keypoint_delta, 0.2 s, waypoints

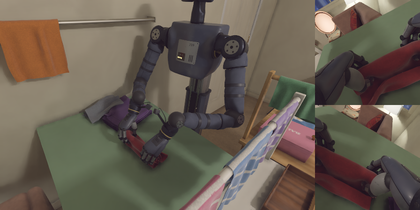R -119 601 627, 17 97 -18, -73 0 -68, 20, tips 16 33 123, 21 67 124, 4 69 125, -12 67 122, -28 68 109. L -25 600 527, -16 97 18, 73 -1 68, 21, tips 16 -32 123, 21 -67 125, 4 -68 125, -13 -66 122, -28 -67 109. Base. Camera 1441, 1 53 85, 100 -3 0

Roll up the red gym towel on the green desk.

R502496502485500485509499508t500507498i499493499m500496500r500496500l500496500 L503496503482500483506498505t500492498i500507498m500504499r500503499l500503500 B500500500
